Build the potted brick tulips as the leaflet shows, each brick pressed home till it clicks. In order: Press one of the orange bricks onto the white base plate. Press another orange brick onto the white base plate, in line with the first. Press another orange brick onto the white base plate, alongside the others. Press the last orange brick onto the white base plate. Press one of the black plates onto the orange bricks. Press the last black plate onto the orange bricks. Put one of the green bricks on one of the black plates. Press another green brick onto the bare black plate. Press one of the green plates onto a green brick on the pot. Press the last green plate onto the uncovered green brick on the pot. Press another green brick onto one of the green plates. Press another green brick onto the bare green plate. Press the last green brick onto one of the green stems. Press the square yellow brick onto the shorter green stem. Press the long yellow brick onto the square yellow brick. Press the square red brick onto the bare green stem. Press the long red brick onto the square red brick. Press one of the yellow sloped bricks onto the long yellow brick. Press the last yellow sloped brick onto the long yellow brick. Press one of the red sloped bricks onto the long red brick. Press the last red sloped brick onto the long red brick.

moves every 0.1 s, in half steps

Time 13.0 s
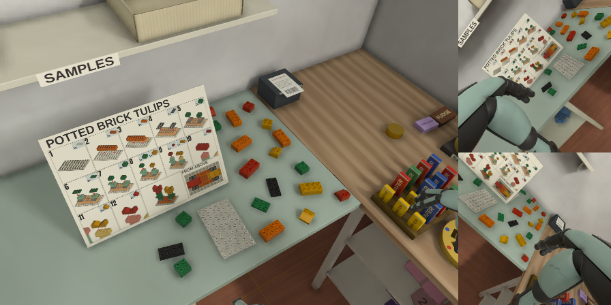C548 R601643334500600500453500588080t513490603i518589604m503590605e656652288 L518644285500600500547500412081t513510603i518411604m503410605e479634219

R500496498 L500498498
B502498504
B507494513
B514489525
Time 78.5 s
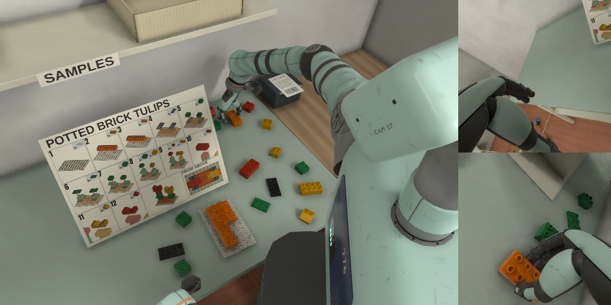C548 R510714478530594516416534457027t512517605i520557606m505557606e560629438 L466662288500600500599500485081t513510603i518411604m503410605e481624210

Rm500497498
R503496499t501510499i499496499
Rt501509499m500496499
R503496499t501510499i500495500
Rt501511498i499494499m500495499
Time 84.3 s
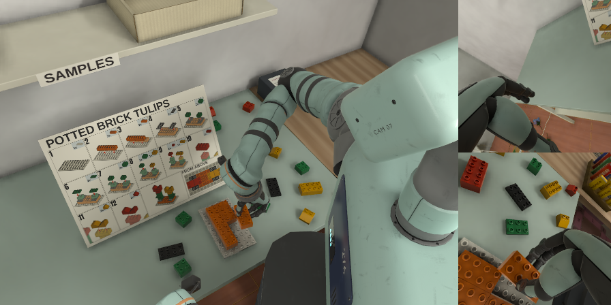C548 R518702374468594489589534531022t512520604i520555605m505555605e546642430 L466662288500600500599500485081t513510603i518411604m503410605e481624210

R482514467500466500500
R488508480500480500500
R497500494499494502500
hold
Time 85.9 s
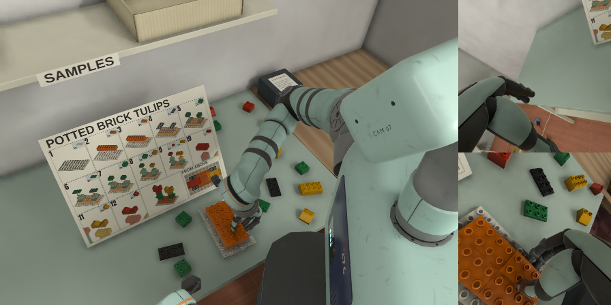C548 R516711370466592482581538544022t512520604i520554605m505555605e549651426 L466662288500600500599500485081t513510603i518411604m503410605e481624210

R501504498
R503508499
R503516499
R501524498
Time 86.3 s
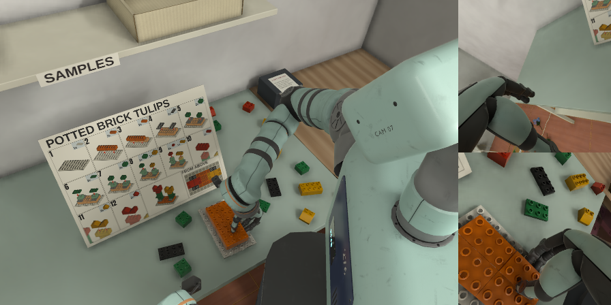C548 R516712370466592481581539544022t512518605i520553604m505554604e550652426 L467662288500600500599500485081t513510603i518411604m503410605e481624210

R500522500t502516496i499495499m500495498
Rt501511498i499498500m500498500
hold
hold
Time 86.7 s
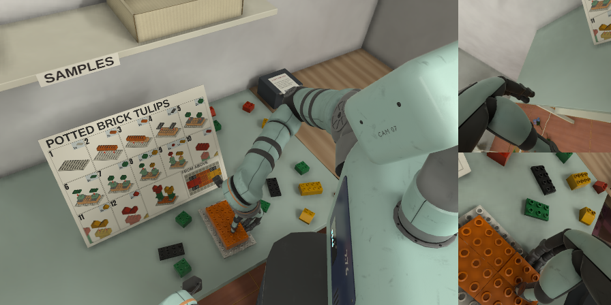C548 R516712370465592481581540543023t512516604i520552605m505553604e551652426 L467662288500600500599500485081t513510603i518411604m503410605e481625210

R497506498t501512499i500499500m500499500
R497496498t501510499i500501500m500501500
R499494497t501505500i500504501m500504501
Rt501501500i500505500m500505500
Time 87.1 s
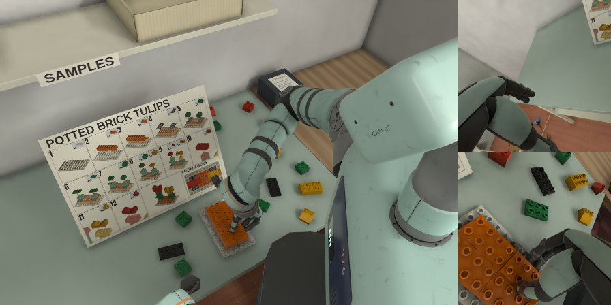C548 R516712370466592481581539544025t512519605i520556605m505556605e549652426 L466662288500600500599500485081t513510603i518411604m503410605e481624210

Ri500505500m500505500
hold
Rt501501500i500504500m500501500
hold
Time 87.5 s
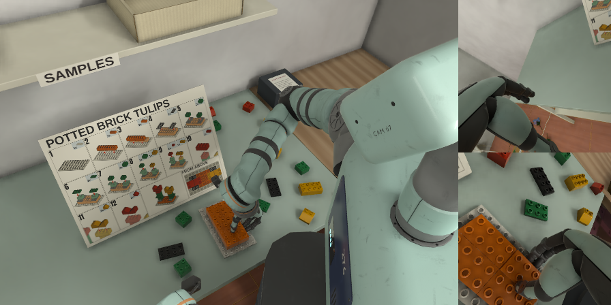C548 R516712370466592482581538544028t512518605i520559605m505560605e549651426 L466662288500600500599500485081t513510603i518411604m503410605e481624210

R500496500
R500478500i501503501
R503460499501500498500i501500501m500498501
R501468498505500491500i500496500m500496500
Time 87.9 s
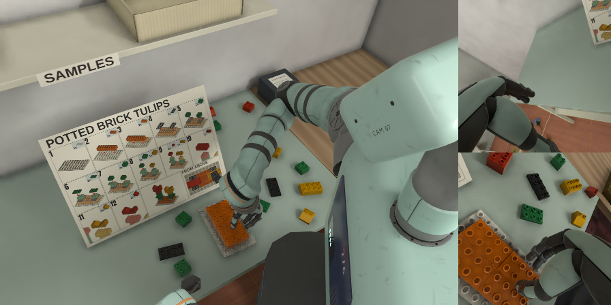C548 R516707370467593482582538544028t513519605i520561606m505559605e546649427 L466662288500600500599500485081t513510603i518411604m503410605e481624210

R497488498510500483500i500494500m500495500
R495496497513500477500t500503500i500498500m500499500
R495496497513500477500t500509498i499497499m500498499
R495496497513500477500t500505500i500498500m500499500
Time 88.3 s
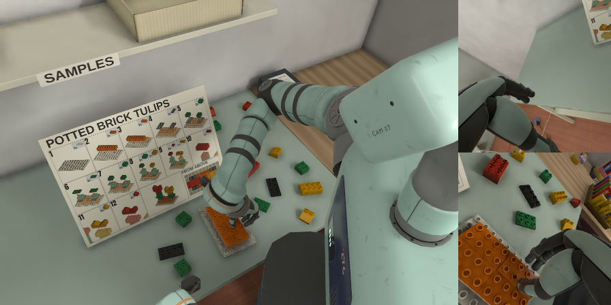C548 R515706370483598491586519547019t513524604i520556605m505555605e534646424 L466662288500600500599500485081t513510603i518411604m503410605e481624210

R497498498513500477500t500504499i500496499m500497499
R497498498513500477500t500498501i500499501m500499501
R497496498512500479500t500502500i500498500m500499500
R497496498507500488500t501509498i499496499m500496499
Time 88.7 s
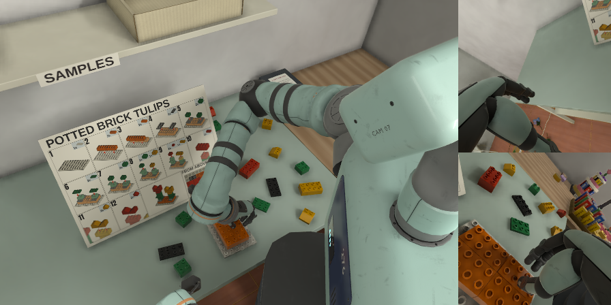C548 R514706370499600500588500547016t513525604i520554605m505554605e523643419 L466662288500600500599500485081t513510603i518411604m503410605e481624210

Rt500499500i500500499m500501500
Ri500501500
Rt499498501i501499501m500499501
Rt500502501m500496501
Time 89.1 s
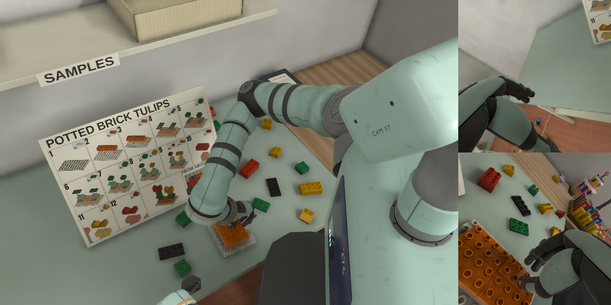C548 R514706370500600501588500547014t513526604i520553605m505553605e522643419 L466662288500600500599500485081t513510603i518411604m503410605e481624210

Ri500496500m500495500
Rt500502499i499498499m500498499
R503500499t500508498i499495499m500496498
R503510499t500503499i500499499m500498499e511516497
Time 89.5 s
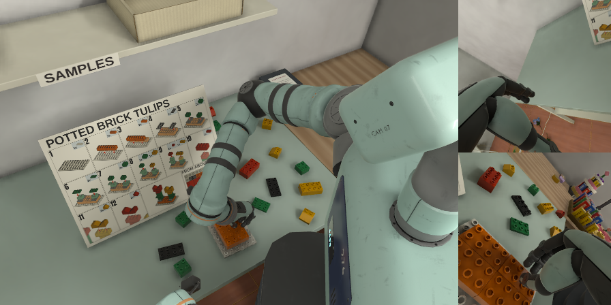C548 R514707370500600501588500547004t513531603i519548605m505548604e522643419 L466662288500600500599500485081t513510603i518411604m503410605e481624210

R502522501t500508498i500496499m500496499
R503526499t501511496i499495498m500494498
R503526499t501513495i499494498m500494497
R503526502
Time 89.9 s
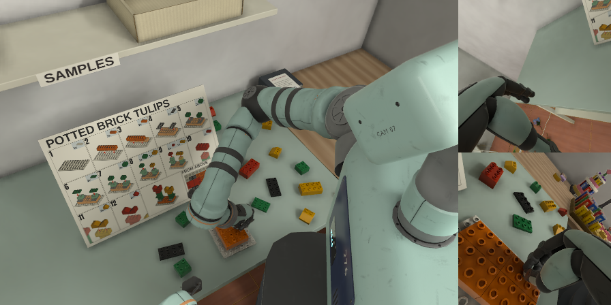C548 R515709370500600501588500547000t513537602i519542601m505542601e524646418 L467662288500600500599500485081t513510603i518411604m503410605e481624210

Rt500493503i501507504m500508504
Ri501509505
Ri502510505m500511505
R498518499t500494502i502511506m501512506
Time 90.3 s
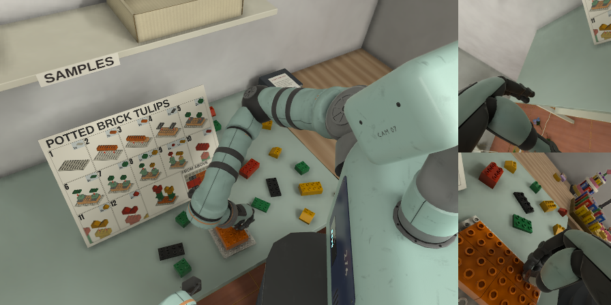C548 R515709370500600501588500547000t512535603i519542601m505543602e524646418 L467662288500600500599500485081t513510603i518411604m503410605e481625210

R498504499t501493502i502512506m501513506
R500490500t501489502i502516506m501516506
R503480502t502483501i502522504m501520504
R503474502t501489500i501517501m501516501
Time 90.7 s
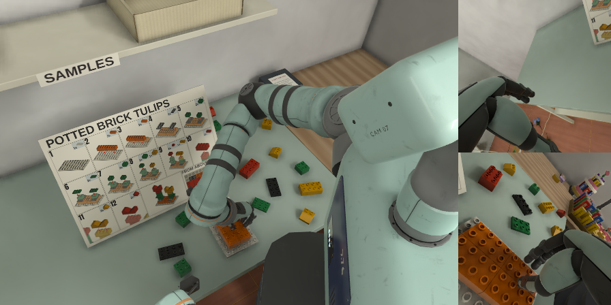C548 R514706370500600501588500547026t513522605i521560608m506561608e523644419 L466662288500600500599500485081t513510603i518411604m503410605e481624210

R504480500t500496499i500502498m500502498
Rt500501500i499495498m500494498
Ri499493498m499492498
hold
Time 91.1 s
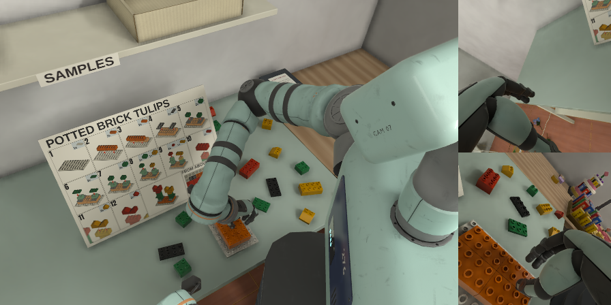C548 R515705370500600501588500547024t513521605i520558605m505558605e522642419 L466662288500600500599500485081t513510603i518411604m503410605e481624210

Rt500501500
R500498500m500499500
Rt499500500i500501501m500499500
Rt499493501i499509502m500493497
Rt499481501i497521501m499482481
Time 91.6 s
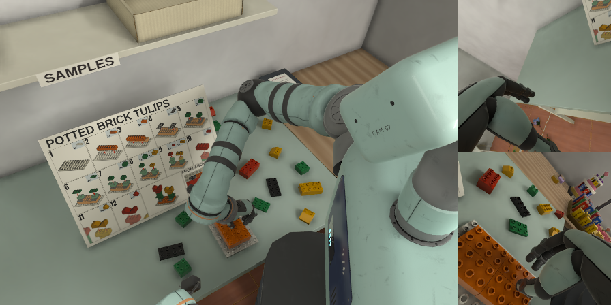C548 R515705370500600501588500547026t512519605i520562607m505553603e522642419 L466662288500600500599500485081t513510603i518411604m503410605e481624210

Rt500472499i495527499m500481467
Rt501474498i496523497m500488464
Ri496513497m501497476
Ri497505498
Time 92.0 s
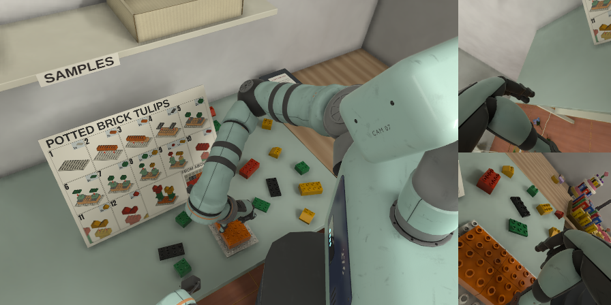C548 R514705370500600501588500547059t513491604i514588604m505537565e522642419 L466662288500600500599500485081t513510603i518411604m503410605e481624210

Rm500500496
hold
hold
R512486511500504500500t500508501i500496501
R524476527500508500500t500511498i500491498
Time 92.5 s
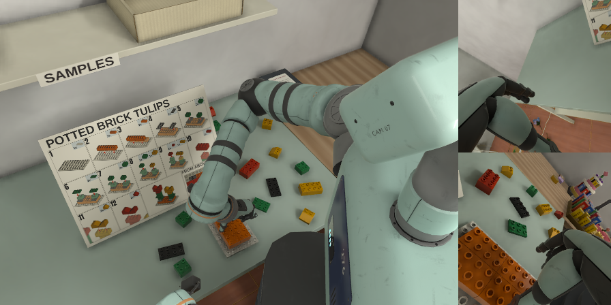C548 R515704371500600501589500546058t513491604i513586605m505537563e523641420 L466662288500600500599500485081t513510603i518411604m503410605e481624210

R535482545500510500500t500514492i500488492
R543492559498512499500t500513487i500490489
R549498569498514499500t500510488i500491487e584480547
R553504573500516500500t499502499i500500499m500500499e592476545
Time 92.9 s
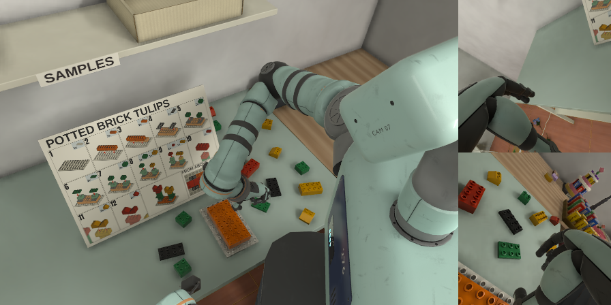C548 R524702383500600499593500538033t514508593i513571595m505537563e538636431 L466662288500600500599500485081t513510603i518411604m503410605e481624210

R555508574500516500500t499504500i500495499m500500498e591470538
R553512573500514500500t500502498i500497498m500499500
R550516570502514501500t500503497i500497498m500499500
R546518565503514499500t500506498i500495499m500500498
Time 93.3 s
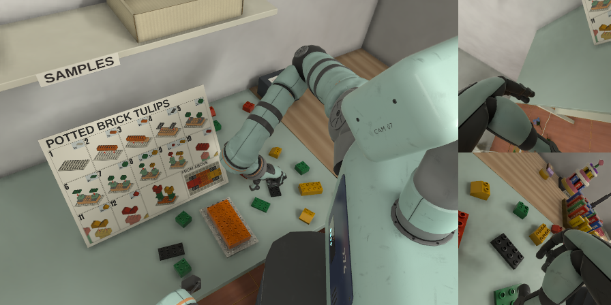C548 R536705400500600499596501526027t513511592i513567593m505536562e557628438 L466662288500600500599500485081t513510603i518411604m503410605e481624210

R538522551501512498500t500499499i500502499m500501500
R526522535500510500500t500502499i500501499
R514512517t500498499i500502498m500500502
R505502503
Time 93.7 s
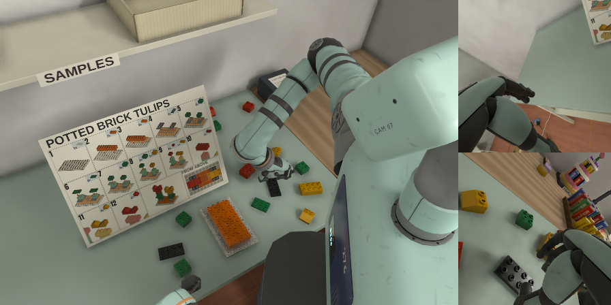C548 R541710408500600499598500519026t513513591i513568592m505537562e564625439 L466662288500600500599500485081t513510603i518411604m503410605e481624210

hold
hold
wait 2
R500498496
hold
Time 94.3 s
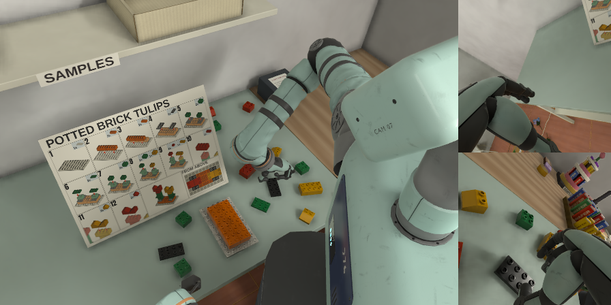C548 R541710408500600499598500520027t513512591i513567591m505537563e564625439 L466662288500600500599500485081t513510603i518411604m503410605e481624210

hold
hold
R486486488502510501500t500501500i500499500
R469478473506522501500t500504499i500496499m500500499
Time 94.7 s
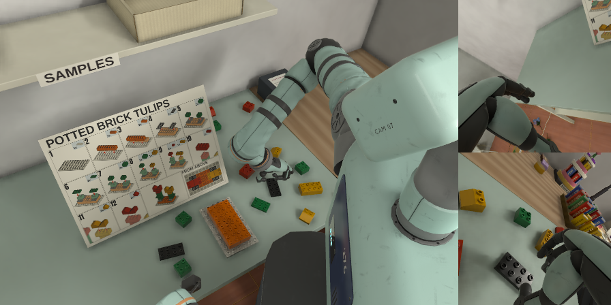C548 R539708406500600501599500514027t513512591i513567591m505537563e563625439 L466662288500600500599500485081t513510603i518411604m503410605e481624210

R457480462509528500500t500502500i500499500
R450486458509530500500t500505499i500495499m500500498
R447490456509532500500t500500501i500500501m500500501
R445492455509532500500t500502500i500496500m501500500
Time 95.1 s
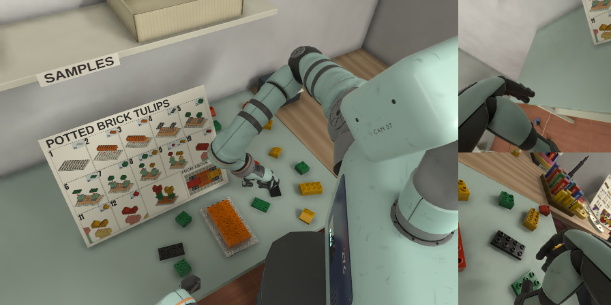C548 R527706397501600508600500490022t513516590i513564591m505537562e553630437 L466662288500600500599500485081t513510603i518411604m503410605e481624210

R445494455507532499500t501498501i500501501m500500501
R445496455508532498500i500501500
R444496457508532498500t500498500
R444496457508532498500
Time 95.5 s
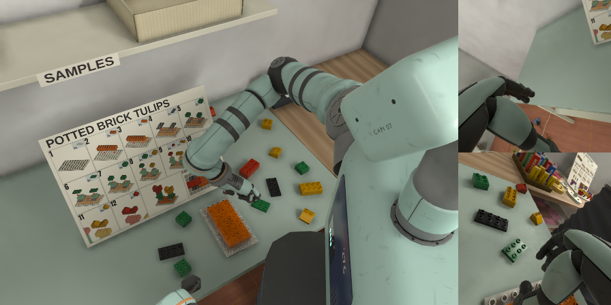C548 R515705388506599514594499466024t514514591i513564591m505537562e540635432 L466662288500600500599500485081t513510603i518411604m503410605e481624210

R445498455508532498500
R447498456508532498500
R446498458508532498500
R444500457506532497500
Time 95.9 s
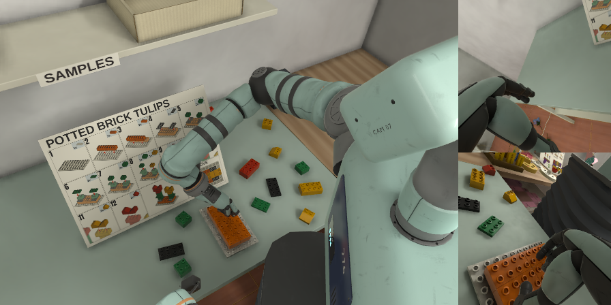C548 R504706380512598518584500446024t513514590i513565591m505537562e529638425 L466662288500600500599500485081t513510603i518411604m503410605e481624210

R445500455506532497500
R444500457506532497500
R446500458505532496500
R446500458506532494500
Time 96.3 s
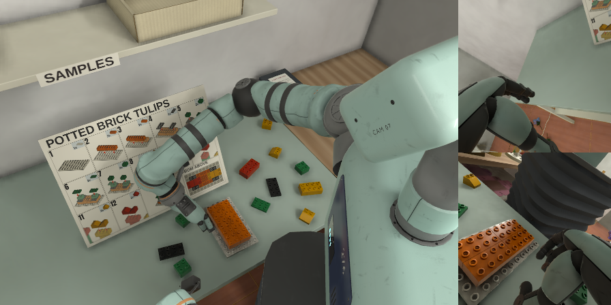C548 R489706369522596518566499425024t513514590i513565591m505537562e519641417 L466662288500600500599500485081t513510603i518411604m503410605e481624210

R444502457506532494500
R445504460506532494500
R445504460505532496500
R446506461505530496500
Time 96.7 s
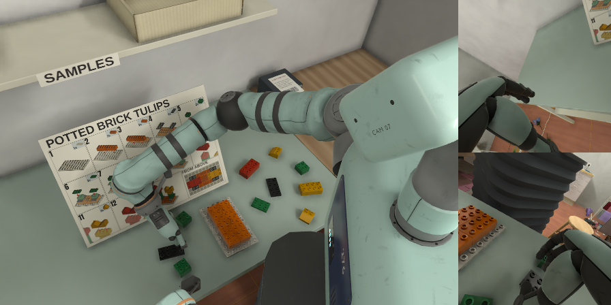C548 R477708360532593516545500411024t513514590i513565591m505537562e510643407 L466662288500600500599500485081t513510603i518411604m503410605e481624210

R452508464503528495500
R460510469503526495500
R478506483
R496500495502504501500
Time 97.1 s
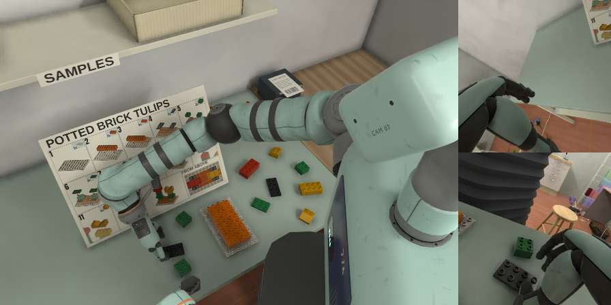C548 R469710354538592513532500405024t513514590i513565591m505537562e504644398 L466662288500600500599500485081t513510603i518411604m503410605e481624210

hold
R503498502499500502500
hold
hold
hold
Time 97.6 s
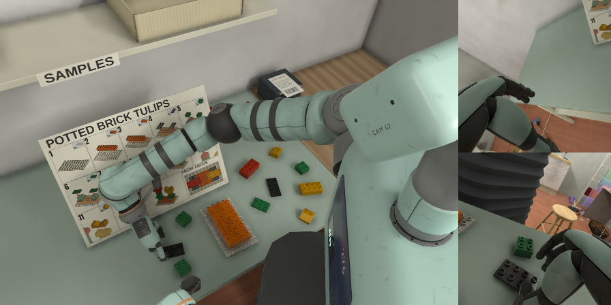C548 R469710354537592512531500405024t513514590i513565591m505537562e505644398 L466662288500600500599500485081t513510603i518411604m503410605e481624210

hold
hold
R503498502
hold
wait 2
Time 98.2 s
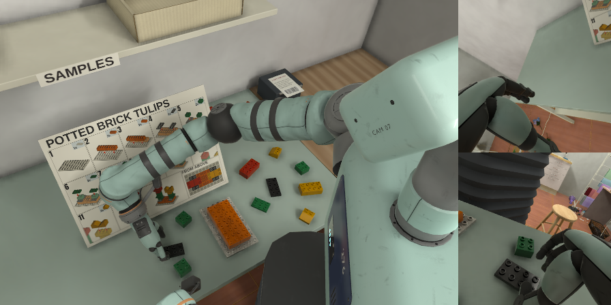C548 R470710354537592512531500405024t513514590i513565591m505537562e505644398 L466662288500600500599500485081t513510603i518411604m503410605e481624210

R509512500500502500500
R515526502500504500500
R514530503
R512530502
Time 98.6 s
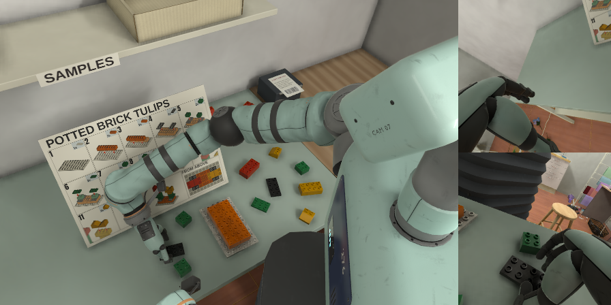C548 R472715355537592512530500404024t513514590i513565591m505537562e507647398 L466662288500600500599500485081t513510603i518411604m503410605e481624210

R511522501
R508512502t500502500i500497500
R506508501t501505500i501495500
R503504499
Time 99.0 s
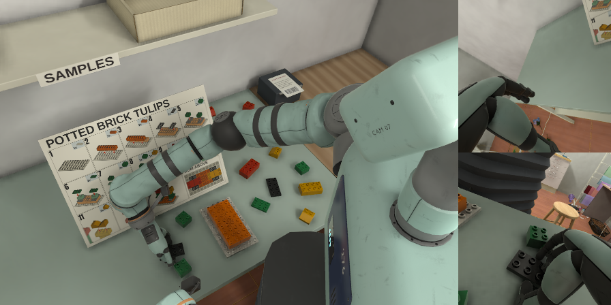C548 R473719355537592512530500405021t513515590i514562591m505537562e508649397 L466662288500600500599500485081t513510603i518411604m503410605e481624210

Ri501495500
Ri499500500
hold
Rt499500499i500497499
Rt500506498i502491497m500500498
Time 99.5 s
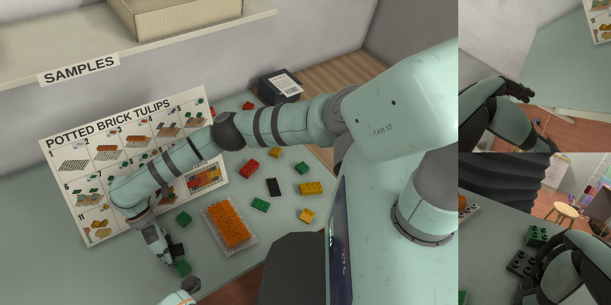C548 R473719355537592512530500405017t514518590i514560591m505537562e508649396 L466662288500600500599500485081t513510603i518411604m503410605e481624210

Rt500512496i502485494m500500497
Rt501513496
R503500502t501515496i503485494m500500497
hold
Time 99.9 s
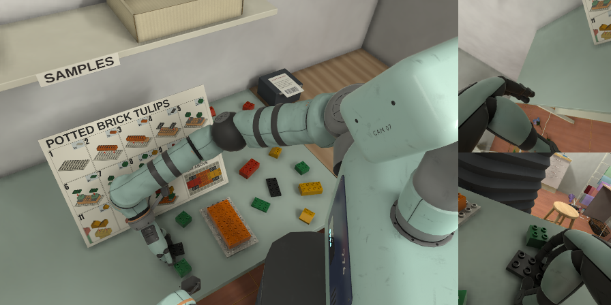C548 R473719355537592512530500405016t514519590i515559591m505537558e508649396 L466662288500600500599500485081t513510603i518411604m503410605e481624210

Rm500500497
R502500501
R500494500
R498486499m500500498
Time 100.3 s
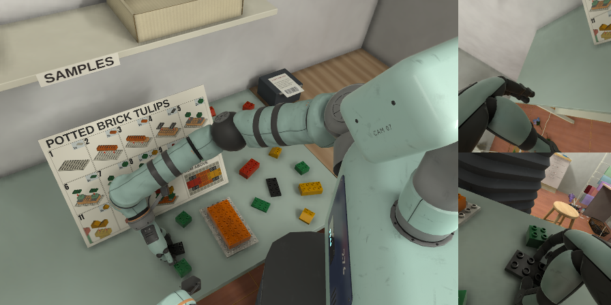C548 R473719355537592512530500405016t514519591i516558591m505537556e507649396 L466662288500600500599500485081t513510603i518411604m503410605e481624210

R497480498t501513495i501486494m500500498
R495476497t501508497i500491497m500500498
R495472497t500506497i499493497m500501498
R495472497
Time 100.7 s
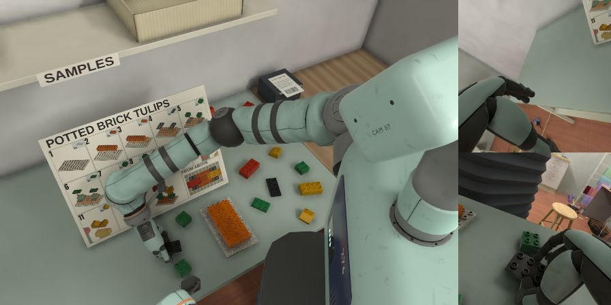C548 R471714355537592512530500405016t515519591i514558592m505537553e506647398 L466662288500600500599500485081t513510603i518411604m503410605e481624210

hold
R500494500
hold
R503496499
hold
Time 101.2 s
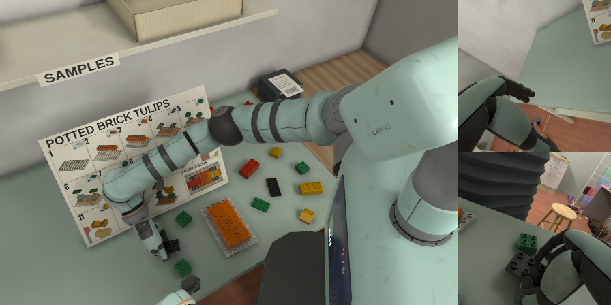C548 R471713354537592512530500405016t514519591i514558592m505538553e506646398 L466662288500600500599500485081t513510603i518411604m503410605e481624210

R504494500
R509480508502498501500
R516466516502494501500
R532462529503490499500t500507497i502492497
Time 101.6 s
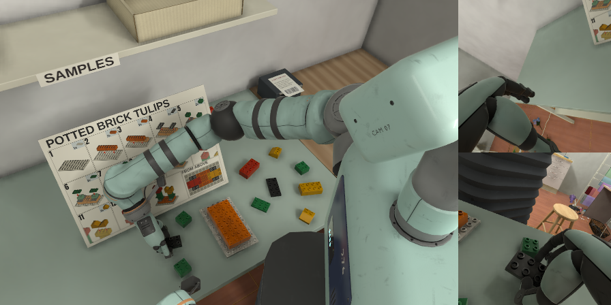C548 R472709356536592513532501405016t514519591i514558592m505538553e507644402 L466662288500600500599500485081t513510603i518411604m503410605e481624210

R546466544504490500500t500509496i502490496
R556474555506488501500t500510496i502489496
R563480563504486500500t500512495i502487494
R567486565504488500500t501513495i502486494
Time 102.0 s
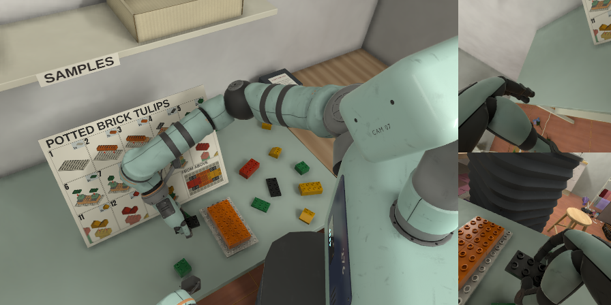C548 R484703368534592520540505409016t514519591i515558592m505538553e515639415 L466662288500600500599500485081t513510603i518411604m503410605e481624210

R567492565504488500500t501515494i502485493
R564496561504486500500
R560500557504488500500
R550508546504490500500
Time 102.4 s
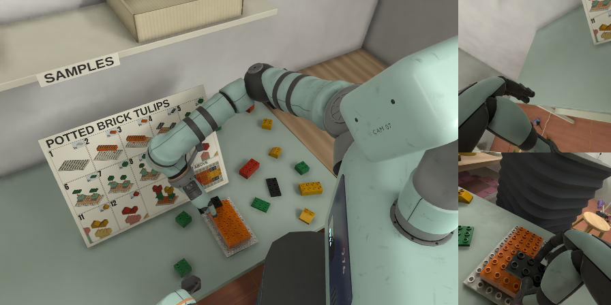C548 R498703382530592526549509413016t514519591i514558592m505538553e527635426 L466662288500600500599500485081t513510603i518411604m503410605e481624210

R536512534503492502500
R520506518t501513494i503486494
Rt500508496i502491496
R500498500501500498500t500506497i501493497
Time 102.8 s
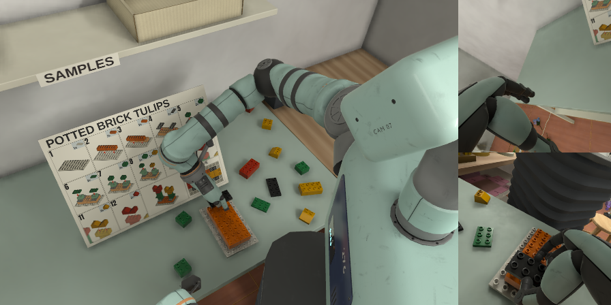C548 R502705387528592528552510415016t514519591i515558592m505538553e531634429 L466662288500600500599500485081t513510603i518411604m503410605e481624210

hold
R503496499
hold
R503500499
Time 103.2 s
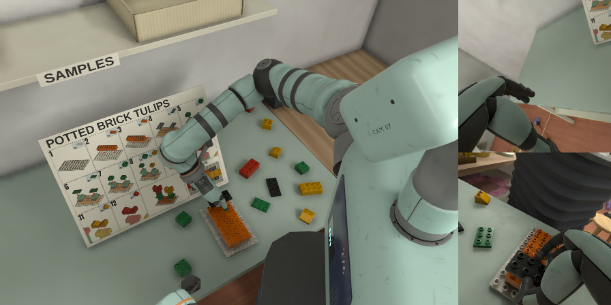C548 R502705387529591529552510415016t514519591i514558592m505538553e531634428 L466662288500600500599500485081t513510603i518411604m503410605e481624210

R503518495499502502500
R504534493496504503500
R505528491
R504514493
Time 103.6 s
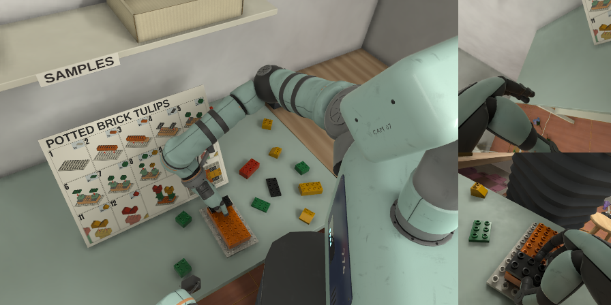C548 R503711386529592527550509414016t514519591i514558592m505538553e532638427 L466662288500600500599500485081t513510603i518411604m503410605e481624210

hold
hold
hold
R503504499
